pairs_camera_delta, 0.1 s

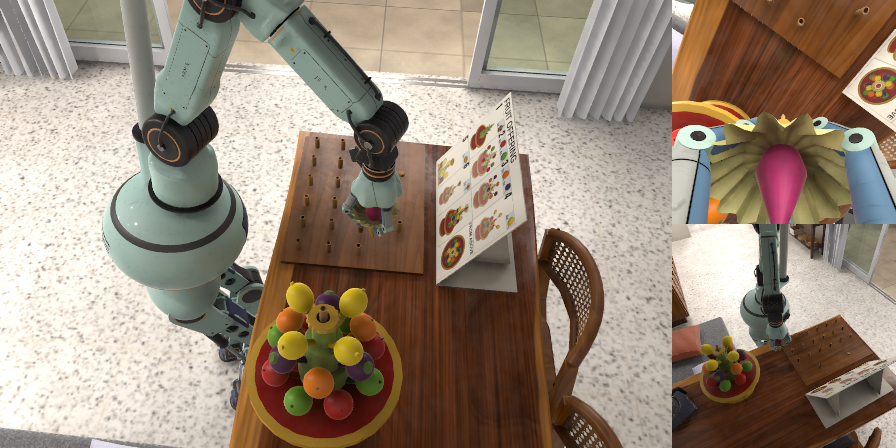R 77 -2 1232, 0 63 77, 100 4 -4, 20, tips 0 -23 144, 14 7 143, -14 6 143. Base. Camera 1997, 1 -64 -77

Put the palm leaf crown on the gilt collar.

position x=-18 y=+16 z=-62 rotation rx=-0.4 ry=-0.3 rz=+0.3 grip=-15 thumb thumb_x=+0 thumb_y=+9 thumb_z=-3 index index_x=-8 index_y=-4 index_z=-3 middle middle_x=+8 middle_y=-4 middle_z=-3 | base forward=+0 left=+0 turn_left=+0.0
